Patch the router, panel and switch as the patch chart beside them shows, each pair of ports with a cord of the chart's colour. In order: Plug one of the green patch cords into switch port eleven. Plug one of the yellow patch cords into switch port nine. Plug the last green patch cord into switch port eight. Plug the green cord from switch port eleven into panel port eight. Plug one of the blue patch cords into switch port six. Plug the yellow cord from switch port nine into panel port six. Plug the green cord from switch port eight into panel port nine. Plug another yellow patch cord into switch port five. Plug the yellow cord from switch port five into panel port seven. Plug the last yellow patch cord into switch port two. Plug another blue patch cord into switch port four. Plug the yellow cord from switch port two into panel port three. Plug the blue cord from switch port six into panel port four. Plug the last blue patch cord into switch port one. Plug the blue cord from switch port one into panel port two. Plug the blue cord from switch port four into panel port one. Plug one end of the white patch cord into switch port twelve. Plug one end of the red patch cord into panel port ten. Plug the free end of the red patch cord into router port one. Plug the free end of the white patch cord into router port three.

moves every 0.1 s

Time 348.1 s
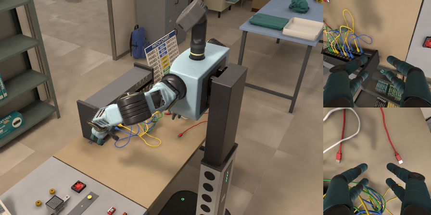C537 R515783612500600500533500406038t518473631i519527631m481527631r481473631e574723661 L430744528492580560440544433038t518527631i519473631m481473631r481527631e476654449

L460460550537480520500e502526489
L452463532529473520500e501528489
L450475512519468518500e500531491
L455490496508466513500e498531492
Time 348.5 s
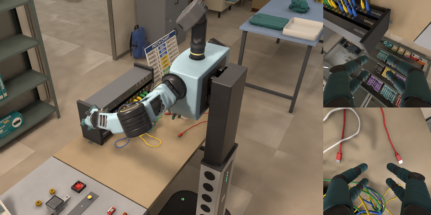C537 R515783612500600500533500406038t518473631i519527631m481527631r481473631e574723661 L413732539455551574450554432038t518527631i519473631m481473631r481527631e476662446

L467512481495466504500e495530496
L483531471483469494500e493527497
L497539462477472485500e495525498
L508537455475474477500e497519499
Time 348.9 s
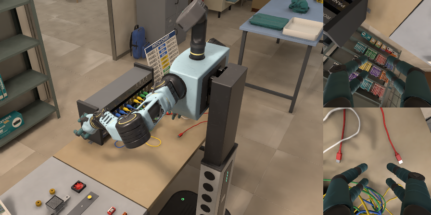C537 R515783612500600500533500406038t518473631i519527631m481527631r481473631e574722661 L406741528437565543482542411038t518527631i519473631m481473631r481527631e475672444

L519532452476476471500e499515499
L532525457478481467500e500512498
L542519465481488466500e500512499
L548512475485494466500e500511499
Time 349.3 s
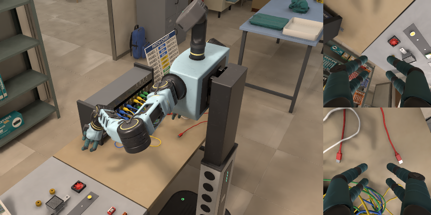C537 R515783612500600500533500406038t518473631i519527631m481527631r481473631e574723661 L414750514457589515511522403038t518527631i519473631m481473631r481527631e475676444

L550507482488499467500e499509499
L547502486490502470500e498508500
L540499489492503475500e498506500
L530498491494503482500
